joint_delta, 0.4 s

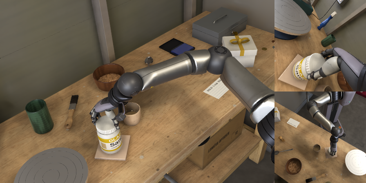R joints 122 69 62 96 73 66 -128, 555 -339 1005, 1 0 -100, 93 -37 1, 66, tips 13 0 106, 17 78 105, 3 79 105, -11 74 102. Torso joints 739. Camera 419 375 1724, 2 -77 -64, -100 4 -9

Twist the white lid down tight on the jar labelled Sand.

R469355485415470734941485t502546493i500472497m501484498r501494500 T498
